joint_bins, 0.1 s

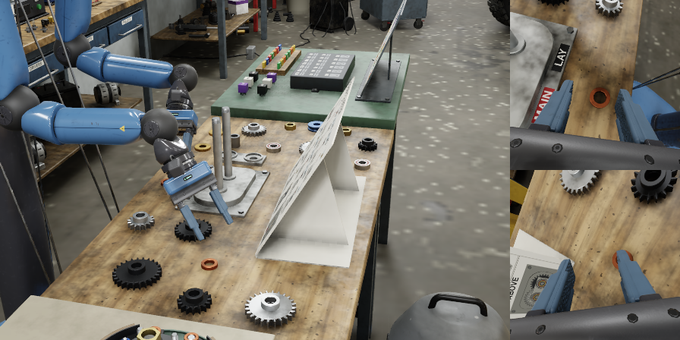R joints 0 -1 95 -16 -60 -119, 553 -270 83, 55 -24 -80, -74 -58 -33, 54. L joints 1 -18 104 46 -83 88, 332 62 66, 8 -71 -70, -100 -8 -4, 54. Torso joints 797. Base. Camera 941 -1332 734, -25 87 -43, 96 26 -2

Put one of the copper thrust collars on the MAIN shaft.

129 122 126 121 143 103 146 128 128 128 129 128 129 146 128 128 128 128
